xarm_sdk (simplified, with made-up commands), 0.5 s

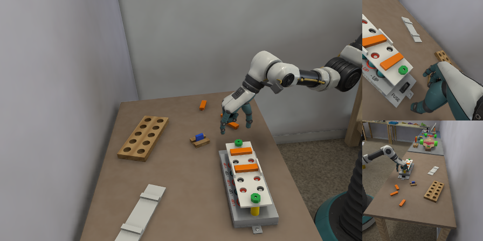R 594 -323 99, 0 0 -100, 96 -28 0, 51, tips 15 2 125, 15 92 125, 6 43 74, -10 39 64, -22 40 58. Base. Camera 1114 288 667, -39 -74 -55, -85 52 -10
arm.set_servo_cartesian([593.9, -323.3, 99.2, 179.8, 0.0, 73.8])
arm.set_gripper_position(449)
arm.move_thumb(14.7, 2.1, 124.7)
arm.move_index(14.6, 92.2, 125.5)
arm.move_middle(6.4, 43.4, 73.7)
arm.move_ring(-9.9, 39.4, 64.0)
arm.move_little(-21.6, 40.0, 58.1)
base.move(0.0, 0.0, 0.0)

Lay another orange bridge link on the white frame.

arm.set_servo_cartesian([531.2, -424.9, 77.4, 180.2, -0.2, 89.9])
arm.set_gripper_position(454)
arm.move_thumb(14.7, 1.9, 124.7)
arm.move_index(14.6, 92.4, 125.5)
arm.move_middle(6.5, 43.4, 73.8)
arm.move_ring(-9.9, 40.4, 65.6)
arm.move_little(-21.6, 39.0, 59.3)
base.move(0.0, 0.1, 0.0)
